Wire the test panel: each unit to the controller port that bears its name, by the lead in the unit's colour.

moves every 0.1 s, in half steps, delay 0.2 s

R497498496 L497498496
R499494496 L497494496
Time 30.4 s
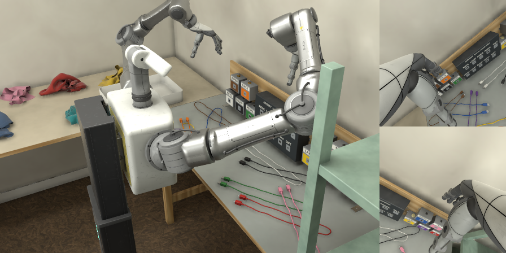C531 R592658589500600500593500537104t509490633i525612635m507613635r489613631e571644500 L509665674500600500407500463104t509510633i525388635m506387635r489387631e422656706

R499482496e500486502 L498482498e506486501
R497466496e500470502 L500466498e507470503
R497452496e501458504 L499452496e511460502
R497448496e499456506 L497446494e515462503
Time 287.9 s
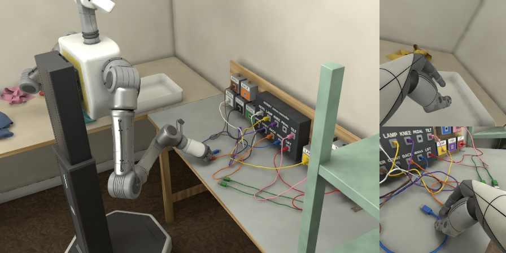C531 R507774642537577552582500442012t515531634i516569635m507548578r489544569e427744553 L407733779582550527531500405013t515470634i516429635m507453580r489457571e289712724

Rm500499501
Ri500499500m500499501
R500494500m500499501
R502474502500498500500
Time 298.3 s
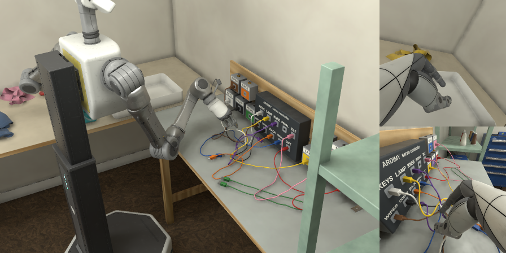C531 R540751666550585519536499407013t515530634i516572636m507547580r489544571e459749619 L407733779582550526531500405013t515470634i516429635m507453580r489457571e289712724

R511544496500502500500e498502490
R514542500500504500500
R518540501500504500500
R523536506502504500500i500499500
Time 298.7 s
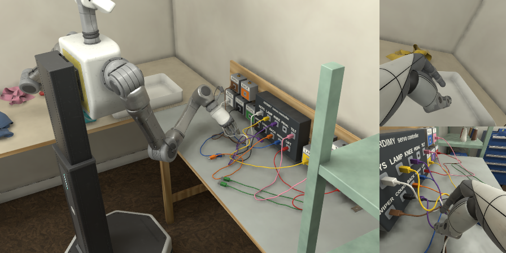C531 R542760666550585518534500406013t515530634i516572636m507547580r489544571e458750618 L407733779582550526531500405013t515470634i516429635m507453580r489457571e289712724

R526530508502504500500
R523520506
R517510505
R511502502500500500500
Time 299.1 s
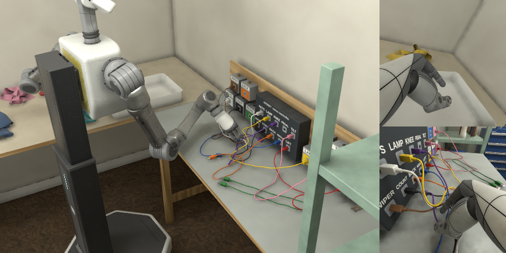C531 R548767667550585517531500405013t515530634i516571636m507547580r489544571e460749620 L408733779582550526531500405013t515470634i516429635m507453580r489457571e289712724

hold
hold
hold
Rt500503500i500495499
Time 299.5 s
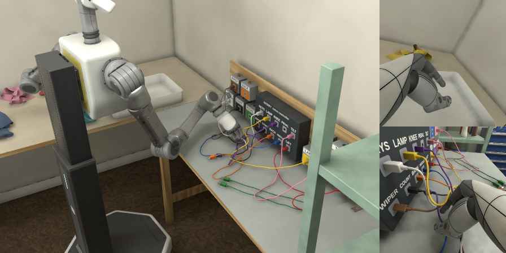C531 R549768668550585516531500405013t515530634i516571636m507547580r489544571e461748621 L407733779582550526531500405013t515470634i516429635m507453580r489457571e289712724

Rt501504500i501493499
Rt501504500
Rt500504500i500496500
Rt501504500i500497500
Ri500497500
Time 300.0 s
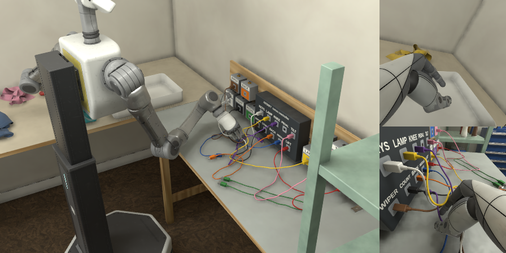C531 R549768668550585516531500405005t516534634i517564635m507547580r489544571e461748621 L407733779582550526531500405013t515470634i516429635m507453580r489457571e289712724

Rt500504500i500496500
R500500498t500504500
Ri500496500
Rt501504500i501496500
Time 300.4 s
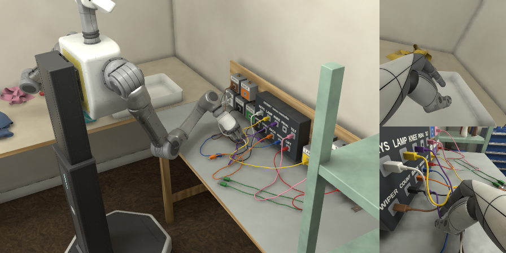C531 R549768668550585516531500405000t517539634i517560635m507547580r489544571e461748621 L407733779582550526531500405013t515470634i516429635m507453580r489457571e289712724

Rt501505500i501495500
Ri501495499
Rt501507500i501494499
Rt502508499i501494498
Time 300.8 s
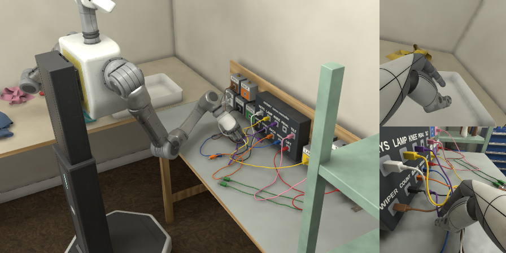C531 R549768668550585516531500405000t517540635i518558636m507547580r489544571e461748621 L407733779582550526531500405013t515470634i516429635m507453580r489457571e289712724

Rt501510497i501490497r500500499
Rt502517493i503481493m500500497r500500497
Rt503524490i504475490
Rt503524491m500500496r500500497
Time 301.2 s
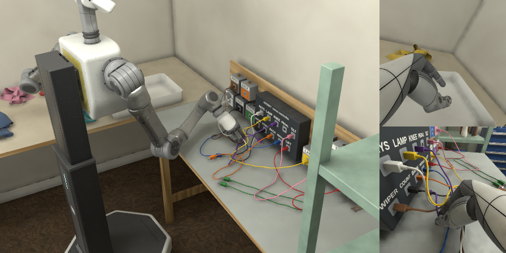C531 R549768668550585516531500405000t517542636i518557636m507547580r489544571e461748621 L407733779582550526531500405013t515470634i516429635m507453580r489457571e289712724

R494496503t502522491m500500497r500500497
R488492514t503523491i503478490m500500497r500500497
R484488525500498500500t502523491m500500497r500500497
R481486530500494500500t503523491m500500497r500501497e500496512
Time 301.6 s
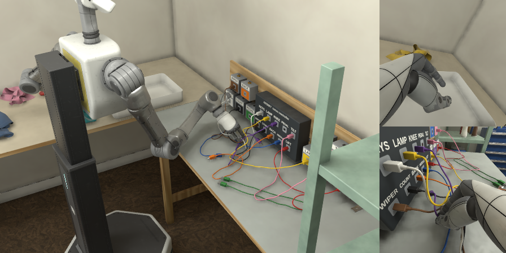C531 R548768669550585517531500405000t517544635i519555636m507547575r489544567e461748622 L408733779582550527531500405013t515470634i516429635m507453580r489457571e289712724

R481488530500488500500t503523491m500500497r500501497
R481490530500484500500t503523491m500500497r500501497
R481492530502482500500t503523491m500500497
R481492530502480500500t503523491m500501498r500501498
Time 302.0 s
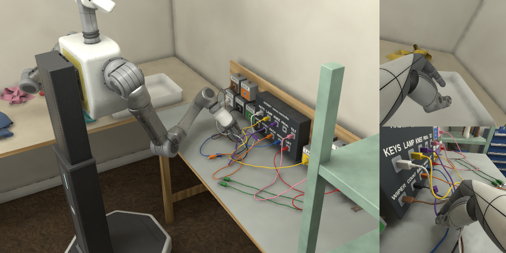C531 R545765676549585519537500407000t517544635i519555636m507547571r489545563e460748623 L407733779582550526531500405013t515470634i516429635m507453580r489457571e289711724

R479492530500478500500t503523491m500501498
R481494530500480500500t503523491m500501499r500502499
R481496532500482500500t503523491
R481496532502482500500t503522491e502500500
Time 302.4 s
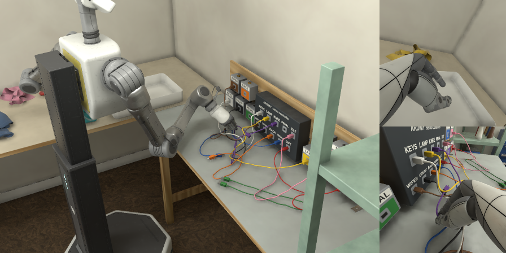C531 R540764683546585526550500414000t517544635i519555636m507548568r489546560e458748623 L407733779582550526531500405013t515470634i516429635m507453580r489457571e289712724

R481496530502484500500t503522491
R483496527500488500500t503523491
R486498523500492500500t503523491
Rt503522491
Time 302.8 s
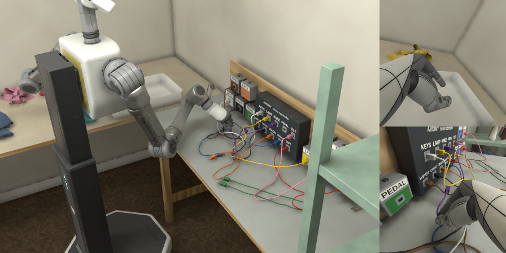C531 R536763690543585532560500420000t517544635i519555636m507548568r489547560e458748623 L407733779582550527531500405013t515470634i516429635m507453580r489457571e289712724

R498498500t503522491
Rt503522491
Rt503522491
Rt503522491
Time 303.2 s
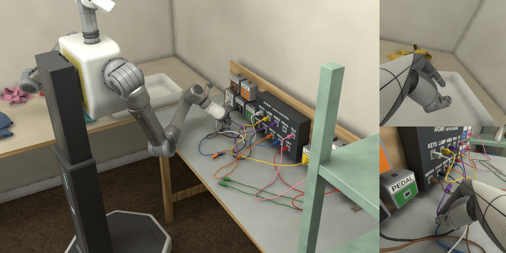C531 R535763693542585533562500422000t517545635i519556636m507548568r489547560e457748624 L408733779582550526531500405013t515470634i516429635m507453580r489457571e289712724

Rt503522491
R496494503t503522491
R492482512t503522491e508494511
R485470519500494500500t503522491e523492504
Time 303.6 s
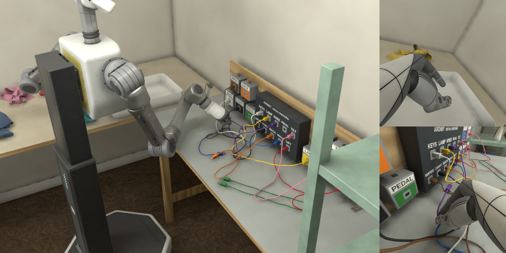C531 R535763693542585533562500422000t517545635i519556636m507548568r489547560e457748624 L407733779582550526531500405013t515470634i516429635m507453580r489457571e289712724

R479464518500480500500t503522491e528496485
R476464514500468502500t503522491e522502474
R475470510500464502500t503522491e513504469
R477474506502464500500t503522491e508504464
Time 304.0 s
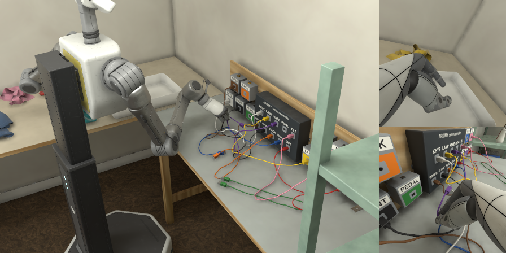C531 R531757697539585537569500428000t517545635i519556636m507548568r489547560e462748622 L408733779582550526531500405013t515470634i516429635m507453580r489457571e289712724

R480478502502464500500t503522491e509504460
R479482498500464500500t503523491e511504457
R479484496500464500500t503522491e518502454
R481484493502464500500t502522491e527496448
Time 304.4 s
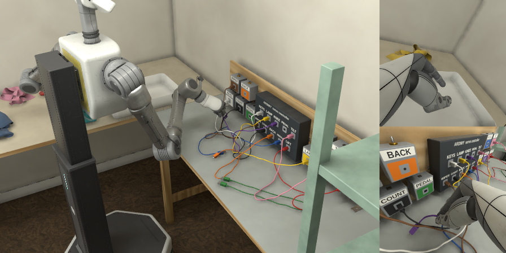C531 R526752699527585545586500449000t518545635i518556636m507548568r489547560e464749614 L407733779582550526531500405013t515470634i516429635m507453580r489457571e289712724

R478488492502464500500t502522491e525496447
R478490490500464502500t502522491e519494448
R478492490500464502500t502522491e518494450
R478492490502464500500t502522491e517492448
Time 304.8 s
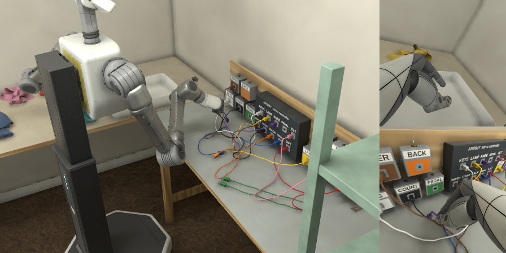C531 R521750698514585551596500473000t518545635i518557636m507548568r489547560e469748602 L408733779582550526531500405013t515470634i516429635m507453580r489457571e289712724

R475494486502464500500t502522491e515492447
R475496484500464500500t502522491e515488445
R472500481500464500500t502522491e516486442
R470504479502464502500t502522491e516484438
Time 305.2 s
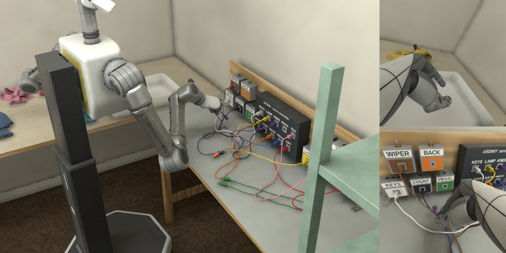C531 R515748696500585553600500500000t518545635i518557636m507548568r489547560e472746591 L407733779582550526531500405013t515470634i516429635m507453580r489457571e289711724

R465508476502464502500t502522491e513482435
R465510472500468500500t502522491e507482436
R467512471500474500500t502522491e502484443
R471512477502482502500t502522491e498488456
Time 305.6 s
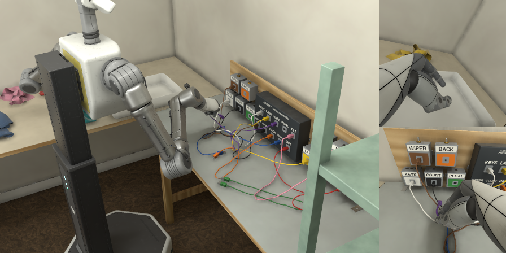C531 R508750692486585551597500526000t518545635i518557636m507548568r489547560e475743578 L408733779582550526531500405013t515470634i516429635m507453580r489457571e289712724

Rt502522491e498494478
R495500495t502522491
Rt502522491
Rt502522491
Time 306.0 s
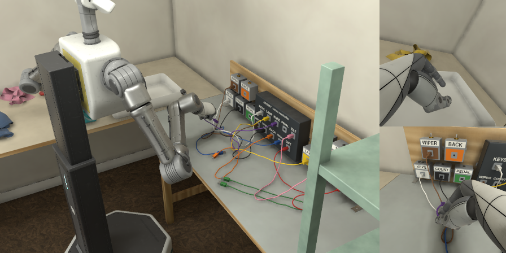C531 R503752688481584550593500536000t518545635i518557636m507548568r489547560e474741572 L408733779582550527531500405013t515470634i516429635m507453580r489457571e289712725

R495496497498496500500t502522491
R489488494498488498500t502522491
R482480489498480498500t502522491
R478480488496474499500t502522491
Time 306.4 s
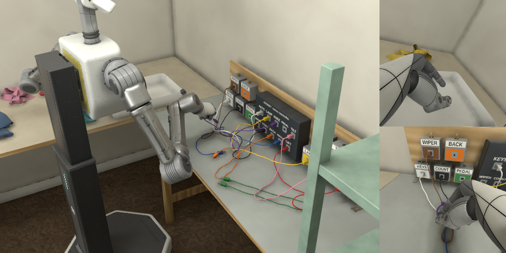C531 R503752688480585549593501538000t518545635i518557636m507548568r489547560e476740571 L408733779582550527531500405013t515470634i516429635m507453580r489457571e289712724

R478484488495470497500t502522491
R478488488495470497500t502522491
R475492486496470499500t502522491
R473496483496470499500t502522491
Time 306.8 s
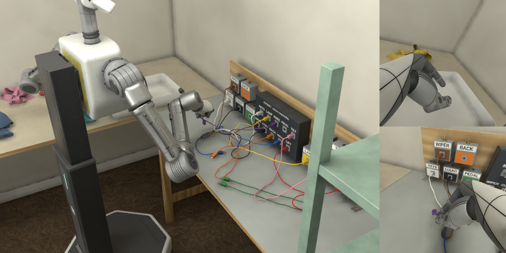C531 R498748685473587541584500555000t518545635i518557636m507548568r489547560e483734566 L408733779582550527531500405013t515470634i516429635m507453580r489457571e289712724

R473506483493474495500t502522491
R477522486488484488500t502522491
R481538493480492481500t502522491
R483546497477494476500t502522491
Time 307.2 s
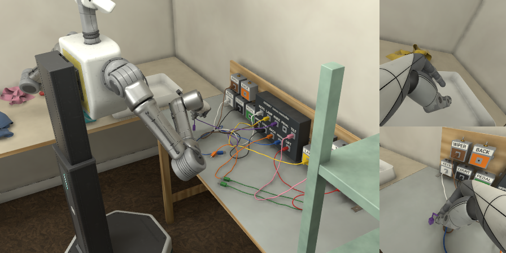C531 R493749681469590531571501570000t518545635i518557636m507548568r489547560e487729562 L408733779582550527531500405013t515470634i516429635m507453580r489457571e289712724

R486548498477492476500t502522491
R487548498480492479500t502522491
R491550497483496483500t502522491
R495550495490498490500t502522491e489510506
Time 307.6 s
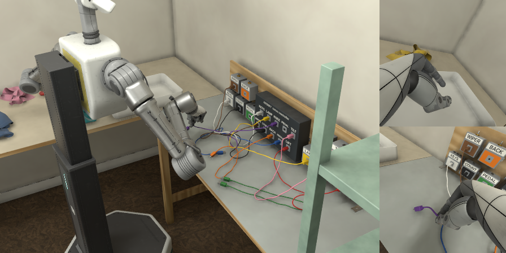C531 R490760680483597515567500574000t518545635i518557636m507548568r489547560e487732568 L408733779582550527531500405013t515470634i516429635m507453580r489457571e289712724

R495548497t502522491e487506494
R497546496t502522491e484508491
R499536496t502522491e484508493
R499518496t502522491e493504495
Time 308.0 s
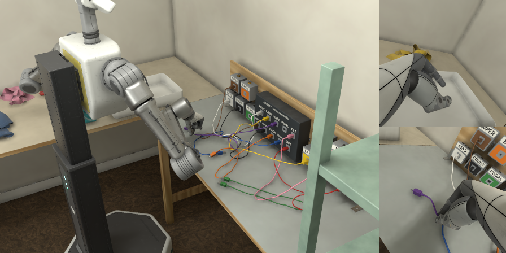C531 R490770679489599508566501575000t518545635i518557636m507548568r489547560e484734568 L408733779582550526531500405013t515470634i516429635m507453580r489457571e289712724

Rt502522491e498500498
Rt502522491
Rt502522491
Rt502522491
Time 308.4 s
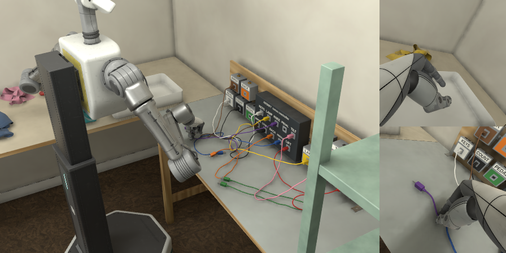C531 R490774679489599509566501575000t518545635i518557636m507548568r489547560e483735568 L408733779582550527531500405013t515470634i516429635m507453580r489457571e289712724

Rt502521492i504477490
Rt501512495i502486494m500500503r500498503
Rt499496499i500503499m500499506r500497507
Rt498486499i499512499m499499511r500496508
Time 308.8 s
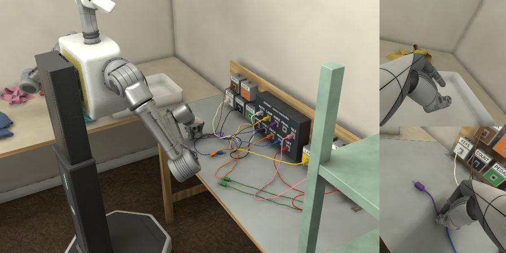C531 R490774679489599509566501575000t518545635i518557636m507548568r489547560e483735568 L408733779582550527531500405013t515470634i516429635m507453580r489457571e289712724

Rt498485500i499514499m500498506r500498507
Rt498488500i498512500m500499504r500500505
Rt499496500i499505500m500500503
Ri499500500m500501502
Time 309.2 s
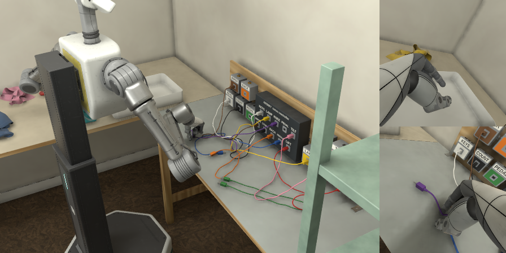C531 R490774679489599509566501575010t515532634i517569635m507546578r489543570e483735568 L408733779582550527531500405013t515470634i516429635m507453580r489457571e289712724

Rt500501500i500499500
R500496498
R500494498
R500492498i500499500
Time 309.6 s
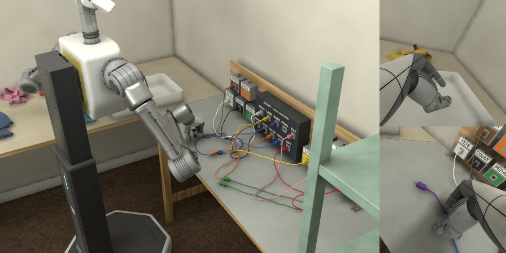C531 R490774679489599509566501575013t515530634i516572635m507547580r489544571e483735568 L408733779582550526531500405013t515470634i516429635m507453580r489457571e289712724

R500486498
R501470496
R506456491500498500500
R519446482500486500500
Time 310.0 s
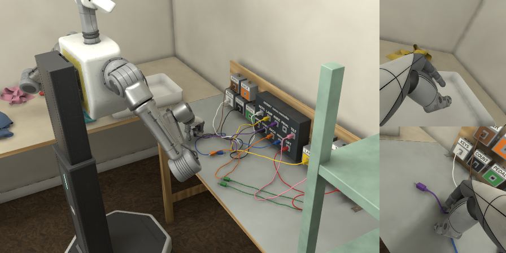C531 R490772679489599509566501575013t515530634i516571635m507547580r489544571e484734568 L408733779582550527531500405013t515470634i516429635m507453580r489457571e289712724

R528446475502472502500
R535452469502466502500
R537462467503464504500
R537472467503462504500e559400453
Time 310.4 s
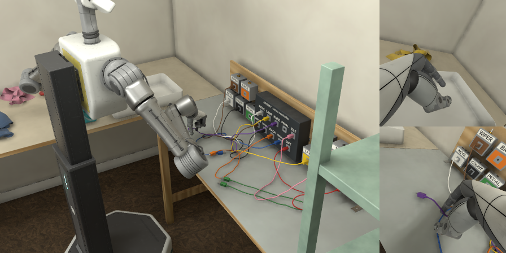C531 R494761675488599508556500583013t515530634i516571635m507547580r489544571e494722561 L408733779582550526531500405013t515470634i516429635m507453580r489457571e289712724

R537476467501462504500e554398460
R537480467501464504500e545402468
R537484467501464504500
R539488467501464504500
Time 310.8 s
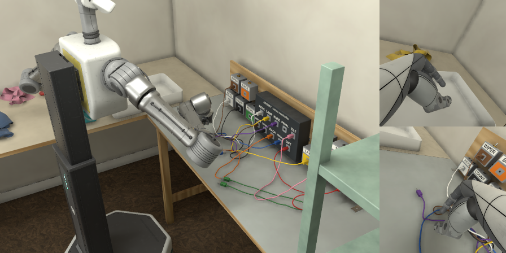C531 R502755668484599504531501595013t515530634i516571635m507547580r489544571e505702553 L408733779582550527531500405013t515470634i516429635m507453580r489457571e289711724

R539492469501464504500
R539494469501464504500
R537496469501464504500
R535500469501464504500
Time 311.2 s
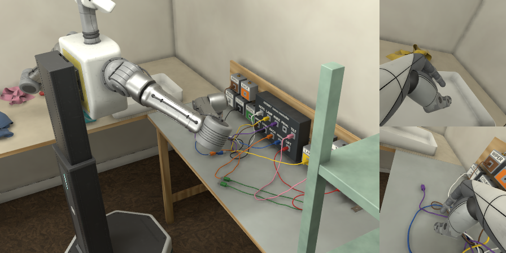C531 R510754662481598500504501600013t515530634i516571635m507547580r489544571e512684551 L408733779582550527531500405013t515470634i516429635m507453580r489457571e289712724

R535504469499464504500
R534508472499464504500
R530512474499464504500
R526518477498464502500
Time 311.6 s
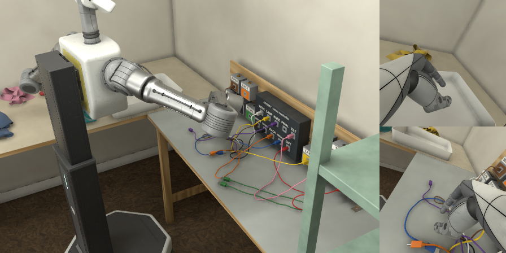C531 R518754655479598495478500597013t515530634i516571635m507547580r489544571e516677554 L408733779582550527531500405013t515470634i516429635m507453580r489457571e289711724

R523524480498468502500
R516528485498476502500
R508526490498486500500
R501516496
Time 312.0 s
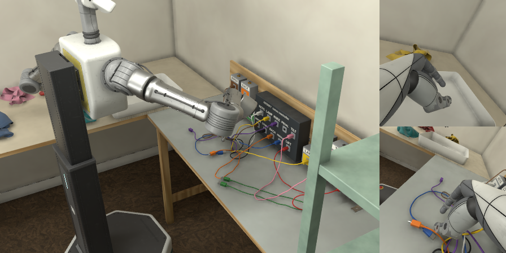C531 R524759650479597490455499589013t515530634i516571635m507547580r489544571e518681559 L408733779582550527531500405013t515470634i516429635m507453580r489457571e289711724

hold
hold
hold
hold
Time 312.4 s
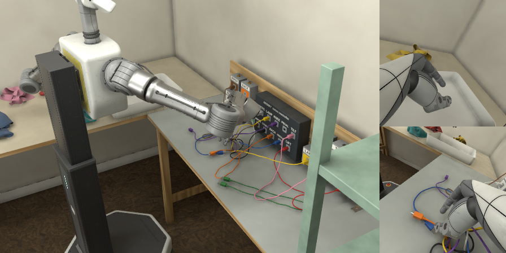C531 R525762649479597488451500587013t515530634i516571635m507547580r489544571e518682560 L408733779582550527531500405013t515470634i516429635m507453580r489457571e289711724

hold
hold
R498498500
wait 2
R498500498
R484508493
R471520485
R464528480498500500500
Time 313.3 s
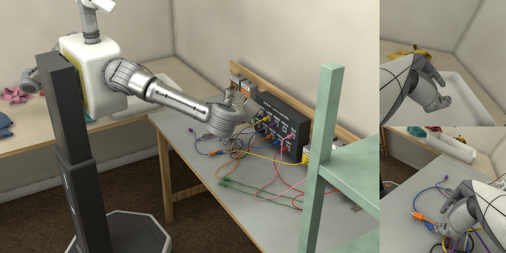C531 R524762649479597488451500587013t515530634i516571635m507547580r489544571e518683560 L408733779582550527531500405013t515470634i516429635m507453580r489457571e289711724

R464532480
R471530485
R478528490
R484522493e498506500
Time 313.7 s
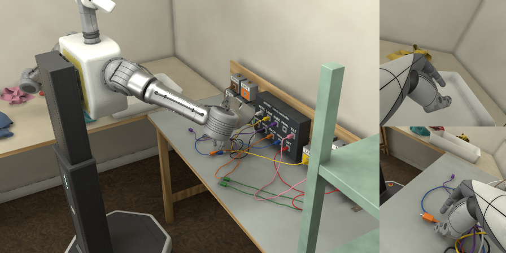C531 R517768646479597487451501587013t515530634i516571635m507547580r489544571e515685557 L408733779582550527531500405013t515470634i516429635m507453580r489457571e289711724

R489516494
R495506497500498498500
hold
R498498500500500500500
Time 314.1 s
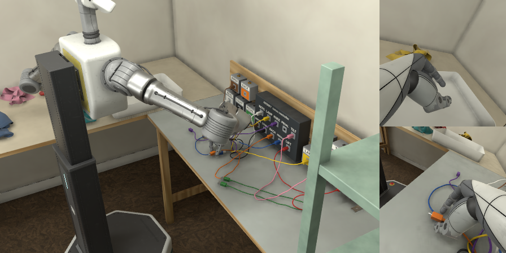C531 R515773644479597487451501587013t515530634i516571635m507547580r489544571e515686557 L408733779582550527531500405013t515470634i516429635m507453580r489457571e289711724

hold
Rt500501500i500499500
Rt500504500i500496500
hold
Rt500504500i500496500
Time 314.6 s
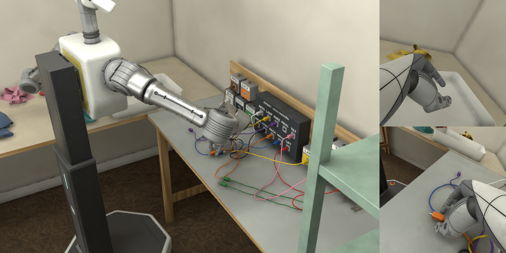C531 R515773644479597487451501587011t515532634i516570635m507547580r489544571e515686557 L408733779582550527531500405013t515470634i516429635m507453580r489457571e289711724

Rt500503500i500496500
Rt501503500i501496500
Rt501503500i501495500
Rt500501500i500499500
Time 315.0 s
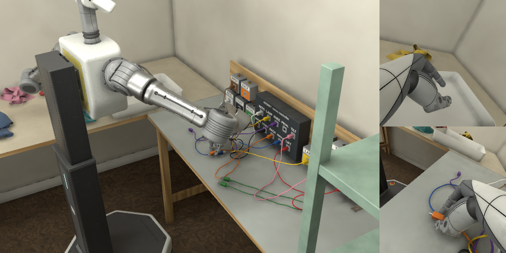C531 R515773644479597487451501587004t516536634i517565635m507547580r489544571e515686557 L408733779582550527531500405013t515470634i516429635m507453580r489457571e289711724

Rt500503499i500496499r500500499
Rt501508498i501492497m500500497r500500497
Rt501511497i502489496
R498492500498506500500t501510497m500500496r500500497
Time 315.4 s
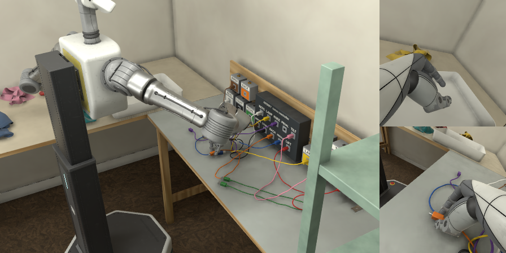C531 R515773644479597487451501587003t516537634i517563635m507547579r489544570e515686557 L408733779582550527531500405013t515470634i516429635m507453580r489457571e289711724

R498486500498512502500t501511497m500500497r500500497
R498484502497520505500t501511497m500500497r500500497
R499486504497526507500t501511497m500500497r500500497
R499488506497530509500
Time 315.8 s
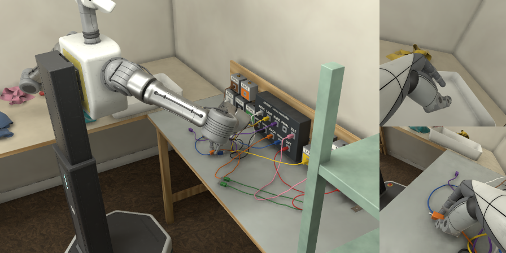C531 R514771645476596487458502591002t516537634i517562635m507547575r489544566e514685555 L408733779582550527531500405013t515470634i516429635m507453580r489457571e289711724

R499490506498534511500t501511497i501490497m500500497r500501497
R497492507500536510500
R497492505500536510500t501511497m500500497r500501497
R497494507500534510500
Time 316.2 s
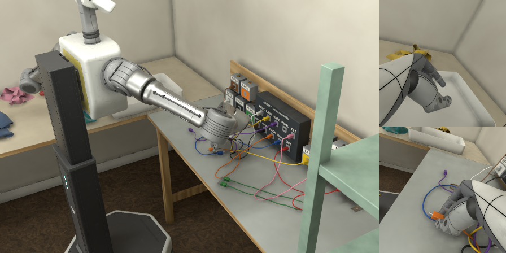C531 R514769646467594492481501598002t516538634i517563635m507548571r489545563e513684552 L408733779582550527531500405013t515470634i516429635m507453580r489457571e289711724

R497496507500534510500t501510497i502489496m500501497r500501498
R495498505502536510500
R495498505501536508500
R495498507501536508500e491494483
